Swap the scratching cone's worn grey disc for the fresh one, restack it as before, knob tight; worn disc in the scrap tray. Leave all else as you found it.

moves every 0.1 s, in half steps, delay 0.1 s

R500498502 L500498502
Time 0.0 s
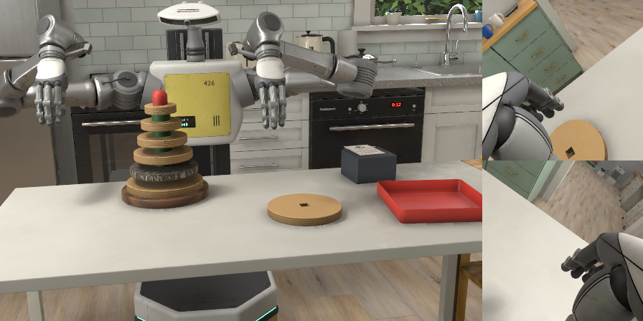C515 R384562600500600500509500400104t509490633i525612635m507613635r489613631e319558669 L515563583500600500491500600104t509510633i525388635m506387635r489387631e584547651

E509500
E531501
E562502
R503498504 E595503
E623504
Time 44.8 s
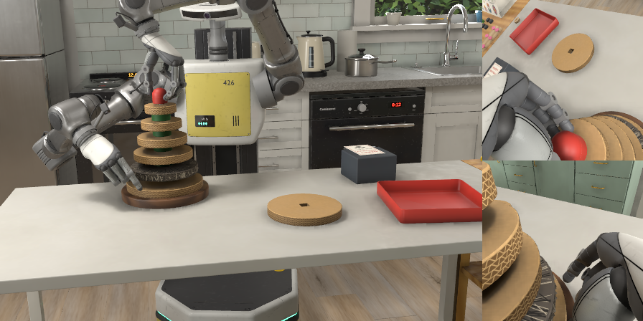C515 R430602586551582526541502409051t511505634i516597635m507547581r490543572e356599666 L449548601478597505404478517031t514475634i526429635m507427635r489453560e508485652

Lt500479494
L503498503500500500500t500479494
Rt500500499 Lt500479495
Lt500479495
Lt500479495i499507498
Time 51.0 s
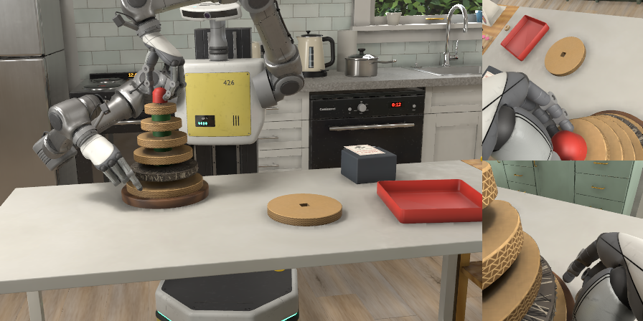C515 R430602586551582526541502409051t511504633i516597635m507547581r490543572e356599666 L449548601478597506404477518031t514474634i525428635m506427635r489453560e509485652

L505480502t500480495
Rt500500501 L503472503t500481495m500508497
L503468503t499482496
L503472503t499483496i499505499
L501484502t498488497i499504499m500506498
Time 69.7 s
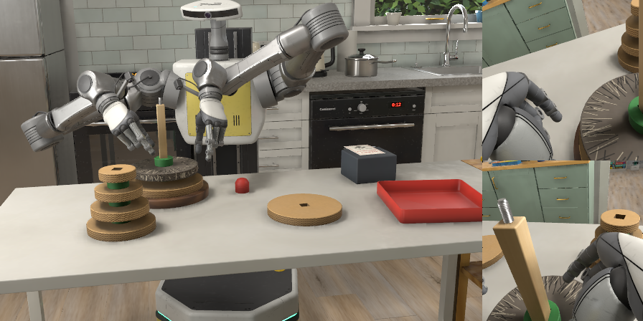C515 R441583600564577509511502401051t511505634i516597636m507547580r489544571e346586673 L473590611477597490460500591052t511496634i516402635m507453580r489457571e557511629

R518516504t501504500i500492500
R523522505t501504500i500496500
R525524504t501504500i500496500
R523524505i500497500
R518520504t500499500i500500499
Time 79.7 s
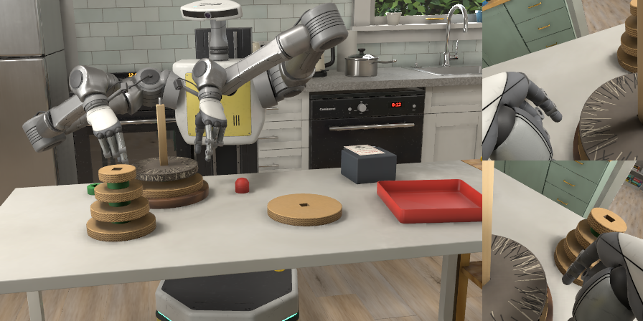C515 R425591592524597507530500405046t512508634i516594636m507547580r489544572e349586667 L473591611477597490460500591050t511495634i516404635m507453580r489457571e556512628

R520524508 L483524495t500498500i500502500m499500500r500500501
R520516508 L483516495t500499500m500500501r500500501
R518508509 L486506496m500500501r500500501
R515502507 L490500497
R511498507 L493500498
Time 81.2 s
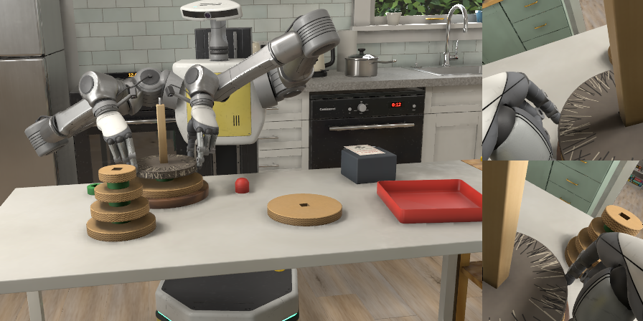C515 R429592594524597508530500405047t511507634i515594635m507547575r489544566e351586665 L468593609477597490460500592047t512493634i516406636m507453579r489457570e551512627

R506434504 L498432501m500500497r500500497
R506428504 L500428500
R506426504 L498426501t500495500m500500498r500499498
R507424502 L498424501
R506426504 L500426500e507462527
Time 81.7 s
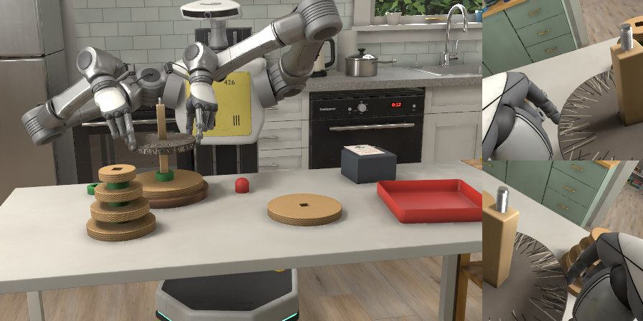C515 R429575594524597507530500405047t511507634i515594635m507547575r489544566e352574660 L468575609477597490460500592047t512492634i516406636m507453575r489456566e555502633

R506426504 L500426500
R506426504 L499426503
R508424504 L498424501
R506426504 L498426501
R506430504 L498430501
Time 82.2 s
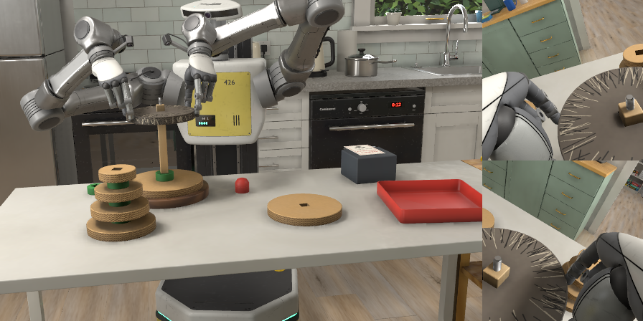C515 R429556594524597508530500405047t511507634i515594635m507547575r489544566e354562655 L468556608477597490460500592047t512492634i516406636m507453574r489456566e557493641

R506436504 L498436501
R508450504 L500448500
R508464504 L500464500e498486513
R508480504 L498480501
R506490504
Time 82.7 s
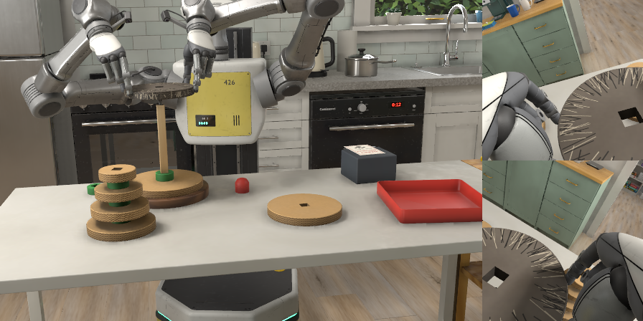C515 R429544594524597508530500405047t511507634i515594635m507547575r489544566e357555653 L468544608477597490460500592047t512492634i516406636m507453574r489456566e558488645

R506496504
hold
hold
B497506505
B492516514
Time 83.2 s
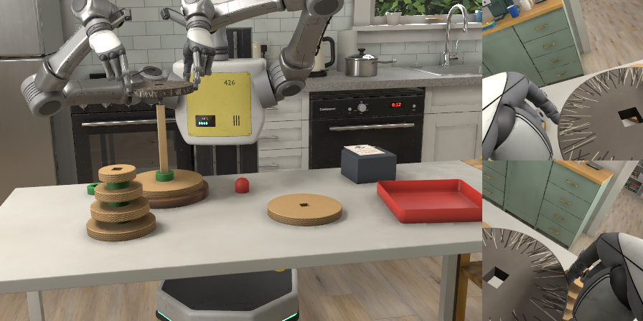C515 R430544594524597508531500405047t511507634i515594635m507547575r489544566e358554653 L468543608478597490459500591047t512492634i516406636m507453574r489456566e559488645

B486528524
L512494504 B481538532
B477546539
B474552545
B471556549
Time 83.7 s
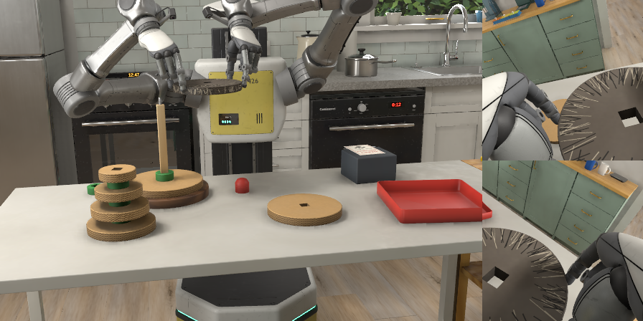C515 R471543598523597511543500410047t511507634i515594635m507547575r489544566e392554647 L508543617479597488448500586047t512492634i516406636m507453574r489456566e593488666

B470557550
B470556549
B472552546
B476546540
B481538534
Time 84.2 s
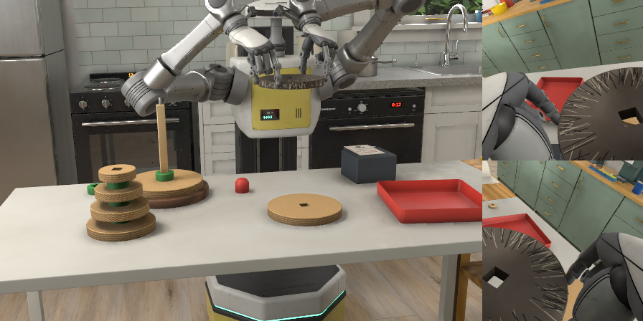C515 R526543613520597514558500418047t511507634i515594635m507547575r489544566e438554646 L558543638481597484434500575047t512492634i516406636m507453574r489456566e633488700

B486529525
B491518516
hold
hold
hold
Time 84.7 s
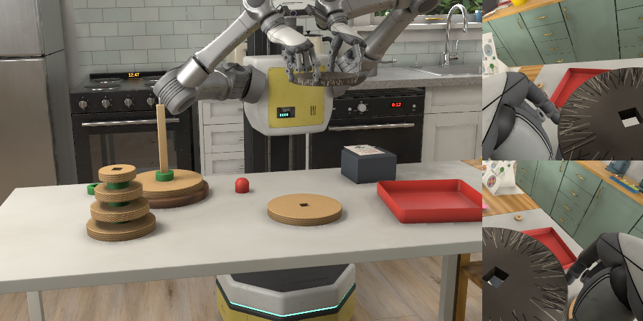C515 R541543618519597515562500421047t511507634i515594635m507547575r489544566e452554648 L572543645482597483430500572047t512492634i516406636m507453574r489456566e643488711

hold
hold
hold
hold
hold
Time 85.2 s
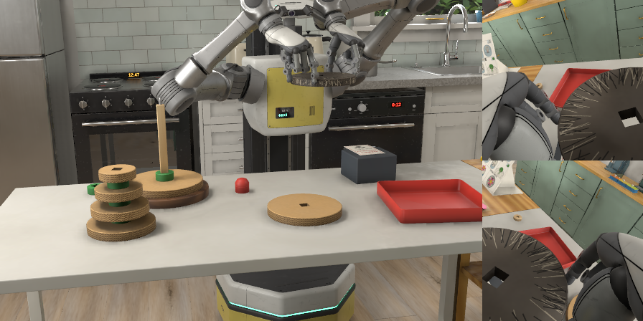C515 R541543618520597515562500421047t511507634i515594635m507547575r489544566e452554648 L571543645482597483430500572047t512492634i516406636m507453574r489456566e643488711

R510506496500502500500 L508506488500502500500
R520514488500506500500 L520516476500506500500
R532528479500510500500 L537530461500510502500
R541536469500514500500 L547538449498514502500
R547544463500516500500 L553544439498516502500
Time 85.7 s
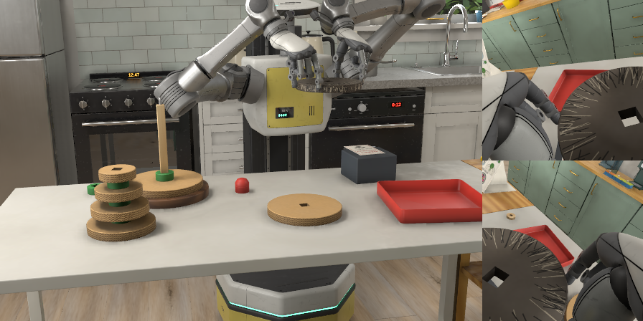C515 R546549613520597514556500417047t511507634i515594635m507547575r489544566e456557646 L578549637481597485436499577047t512492634i516406636m507453574r489456566e650495709

R549546461498518500500 L557546435498516502500
R549548461498518500500 L557548433498518502500e542554491
R551548461498518500500 L557550433498518502500e536552491
R551548461498518498500 L557548433498518502500
R551548461500518498500 L557548431498518500500
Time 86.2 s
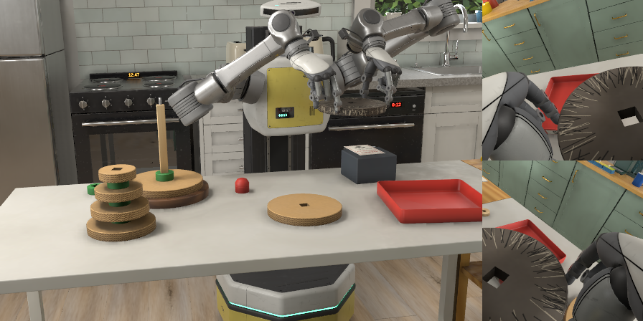C515 R558562601522597511542500409047t511507634i515594635m507547575r489544566e466563643 L594562619478597489449498586047t512492634i516406635m507453574r489456566e661509706

R551548459500520500500 L555550431498518500500
R553548459498518500500 L555550431496518502500
R553548461498518498500 L555548433496518502500e512548484
R553546461498518498500 L555548433498518502500e502542480
R553546461498518500500 L551548431498516502500
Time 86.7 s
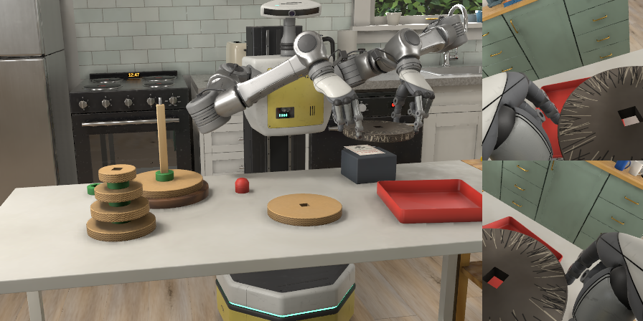C515 R571575588523597507526501403047t511507634i515594635m507547575r489544566e479568641 L610576601476597493465498594047t512492634i516406635m507453574r489456566e665521703

R553548459498518500500 L551548431498516500500
R555548459498518498500 L553548431496518500500
R553546459498518498500 L551548431496518502500
R553546461498520500500 L549548431498518502500
R553548461496520500500 L547546431498518500500
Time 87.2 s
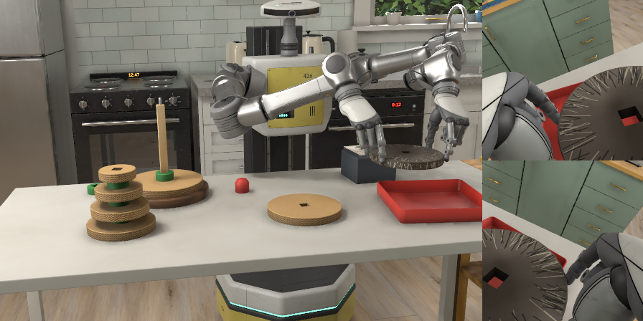C515 R584589576523597503509501400047t511507634i515594635m507547575r489544566e496572641 L624590582474597497481498598047t512492634i516406635m507453574r489456566e661535694

R553544461496516500500 L545544435496516500500
R549540465498516498500 L541540441496514500500
R538530475498512498500 L531532455498510500500
R526518484498508498500 L517522470498508500500
R514506494 L504510488
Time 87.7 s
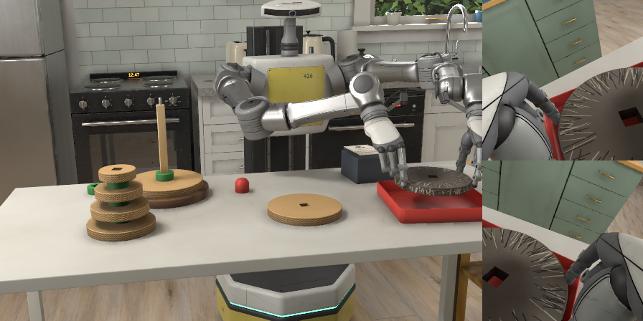C515 R594599567524597500497501400047t511507634i515594635m507547575r489544566e511573643 L635600568473596500494499600047t512492634i516406636m507453574r489456566e648549683

R506500500498502500500
hold
hold
R502504504498500496500 L492500502500500498500
R500510504 L490504504498500496500
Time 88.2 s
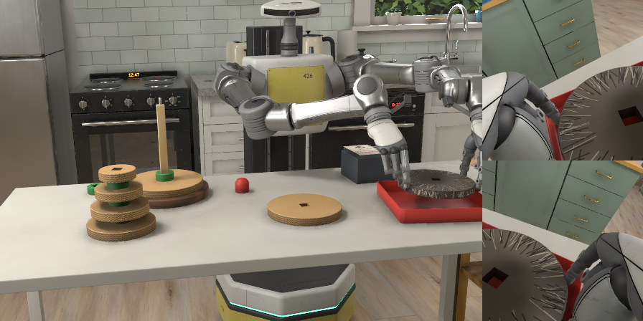C515 R595600567524597499495500400047t511507634i515594635m507547575r489544566e512573643 L636601567474597499494499600047t512492634i516406636m507453574r489456566e646549682

R498518502498500494500 L488512504498500496500
R500524504 L490518506498500496500
R500532504e498516502 L490526504e490512494
R502532504500498498500 L492530504
R502526502 L492528504
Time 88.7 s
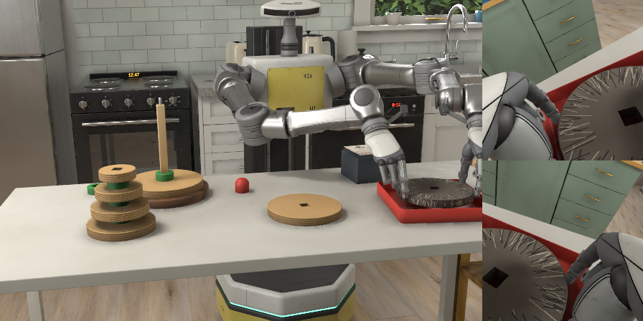C515 R594607567526596498496499400047t511507634i515594635m507547575r489544566e509578644 L635607567477597498494500600047t512492634i516406636m507453574r489456566e647551683

R504520502 L494522504
R504514504 L494514504
R502508504 L492506504
hold
hold
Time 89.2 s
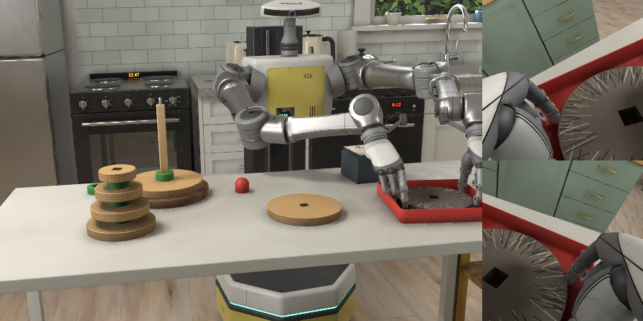C515 R594611567526596498496499400047t511507634i515594635m507547575r489544566e509580644 L635611567477597498494500600047t512492634i516406636m507453574r489456566e647553682

hold
R498496504t500503500i501497500r500501500 L498496504t500496500
R494492504t499500500i501500500m500500502r500500502 L502492504t500500501i501500500m500500502r500500502
R490478502t499497500i501503500m500500505r500500504 L504480504t499503500i500497500m500500505r500501505
R488464502t499496500i500505500m500500505r500499505 L504464504t499505500i500495500m500500506r500501505
R476456502i500504500 L492452506500498500500
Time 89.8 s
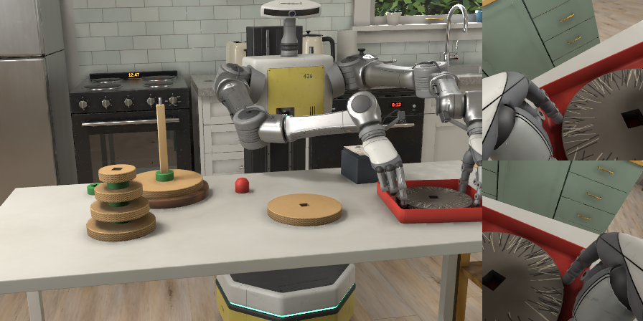C515 R593607567527596498496499400051t511505634i516597635m507547579r489544570e507579644 L636607567477597498494500600050t511494634i516403636m507453579r489457570e647552683

R460456497500498498500 L470450505500498502500
R432470493500496496500 L440460503500496504500
R408488490502496496500e418506495 L414470502500496504500e480476492
R392500490502494496500 L398478502500494504500e472478490
R388500490502494496500 L394480502500494506500e466484487
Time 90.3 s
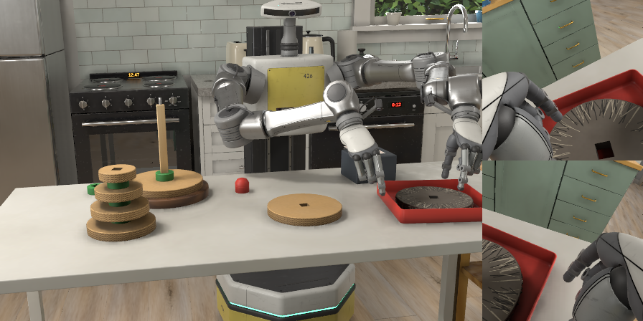C515 R574601565529596499499499400053t511504634i516598635m507547580r489543571e489579642 L620598567474596497490500600053t511497634i516402636m507453581r489457571e645544682

R388502490502494496500 L394486502500494506500e460494483
R390502490500494494500 L396488502498494506500e458492483
R390504490500494496500 L396498504498494508500
R390502488502494496500 L396508502500494508500
R390500488502494496500 L398520502500496506500
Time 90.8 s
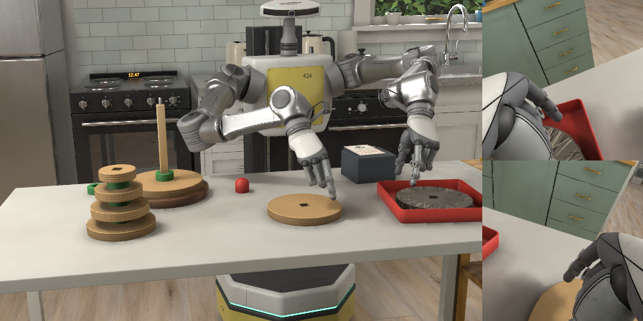C515 R544602562533594502505500400053t511504634i516598635m507547580r489543571e464581646 L591597567468595495484500599053t511497634i516402636m507453581r489457571e636542678

R390500490502494496500 L398522502500496506500e438514479
R392502490500494496500 L400522504500494508500
R398502490500494496500 L404520502498494506500
R416500493500496496500 L422518503498496506500
R438498495500498498500 L444514503500496504500
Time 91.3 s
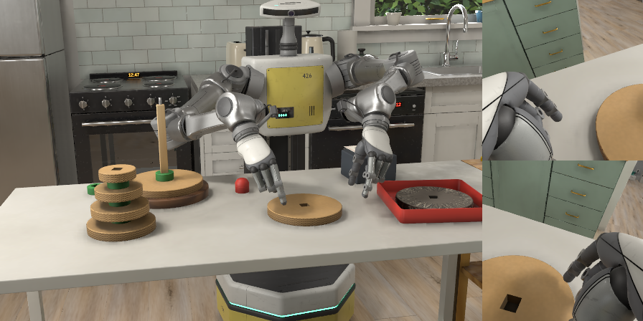C515 R516603558537593504510500401053t511504634i516598635m507547580r489543571e446581653 L565603566463593494480499598053t511497634i516402636m507453581r489457571e621546674

R470498499500498500500 L472506504
R492498502 L492500504
L502496504498500502500
hold
hold
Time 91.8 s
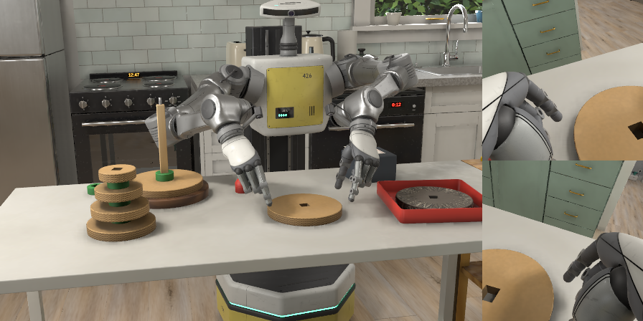C515 R512603558537593504511500401053t511504634i516598635m507547580r489543571e444581654 L561604566462592493479499598053t511497634i516402636m507453581r489457571e619547673

R502510502i500498500 L498510502t500499500i500501500
R504522502t500503500i500495500 L496522502t501496500i500504500
R506534502e506514500 L494534502
R510536502t500503500 L492536500t500498500i500501500
R514524504t500501500i500497500 L486526502t500495500i500504500m500500497r500500498
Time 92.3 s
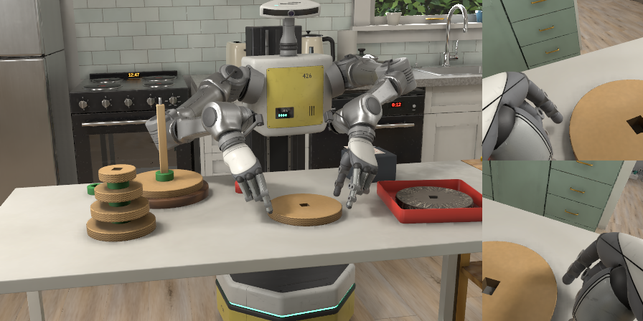C515 R513610558537593504511500401048t511506634i516594635m507547580r489543571e445583655 L559611565462592493479499598048t511493634i516405636m507453581r489457571e617551672

R516512506t500503500i501495500m500500498r500501498 L486510502t500499500i500501500m500500499r499500500
R514502506500500500500t500501500i500501500m500500501r500501500 L488502502t500496500i500504500m500500499r500500499
R512500504t500501500i500502500m500500501 L490500502t500501500i500499500m500500502r500500501e476504498
Rt500501500r500499501 Lm500500501
L494498504
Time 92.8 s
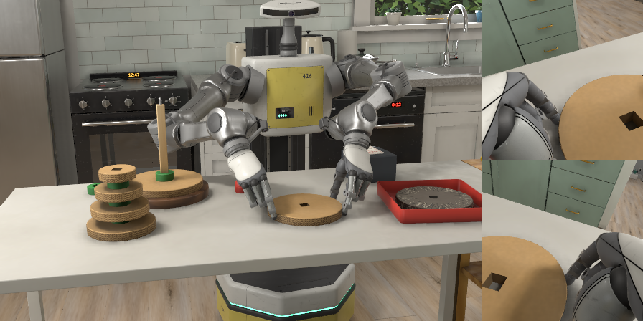C515 R515612558537593504511500401047t511507634i515594635m507547580r489544571e446585655 L557612565463592493479499598046t512492634i515407635m507453580r489457571e613552672

R508498504t500502500i502495501m500500499r500500499
Rt500503500i502494501m500500497r500500497 Li502500500
Rt500503500m500500496r500500497
R508492504t500503500r500500497 L494492506
R508484506t500503500m500500497r500501497 L494482506
R506468514 L492468516i502500500
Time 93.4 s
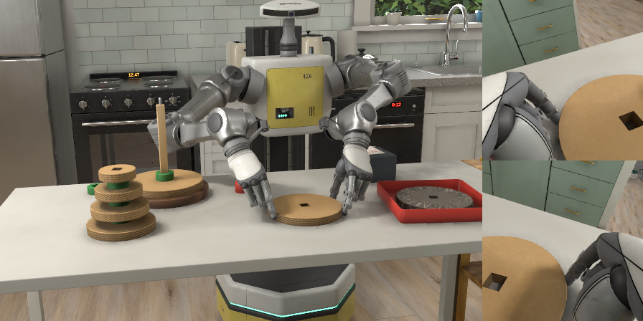C515 R515611558537593504510500401047t511507634i515593636m507547576r489544568e446584654 L557612565463592493479499598046t512492634i515406635m507453580r489457571e614551672

R502454526500496498500 L485454530500498500500i503500500
R495440542500492500500 L479442550500494500500
R491436554500490500500 L475434566498494500500
R491434564502490498500 L475432578500492502500e538436519
R497434570502488498500 L479434584500492502500i502500501
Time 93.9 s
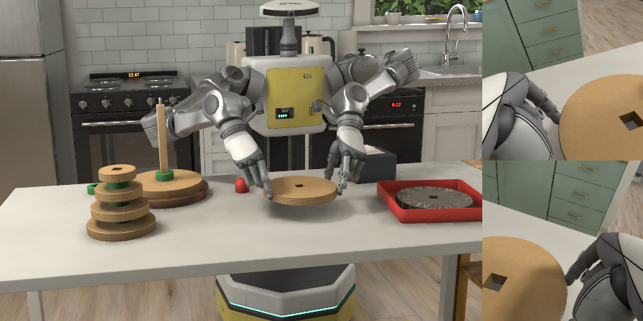C515 R513599567537593505515500401047t511507634i515593636m507547575r489544566e437578658 L554599575464593490474500597047t512492634i516406635m507453580r489457571e623538675

R507432572502488500500 L489432586500492502500
R517432572502488500500 L500432586502492502500
R525430570502486500500 L509430584502492500500
R529430571502486498500e490464502 L511430582502492500500t500496500i501505500m500500498r500500498e531438533
R529430571502488498500 L511428582502490500500t500496500m500500497r500500497
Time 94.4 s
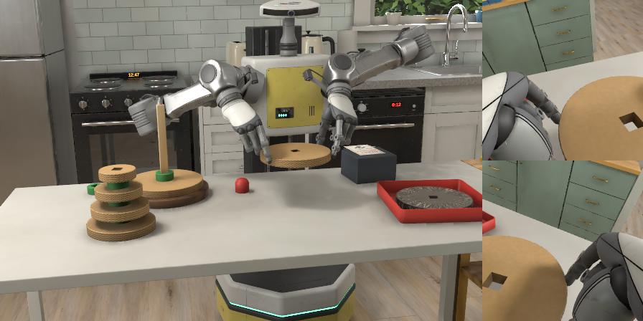C515 R514581585536593509524500403047t511507634i515593636m507547575r489544566e430570662 L554582597464592487465500594047t512492634i516406636m507453580r489457571e635522684

R529428571500488500500 L513428584502490500500t500496500i501504500m500500496r500500497
R531428571500488500500 L513430582500492500500t500495500i501504500m500500497r500499497
R531430571502488500500 L515430582500492500500e523444542
R533430571502486498500 L517430580502490500500t500496500i501503500m500500498e519442544
R537430569502486498500 L519430580502490500500t500497500m500500499e521448546
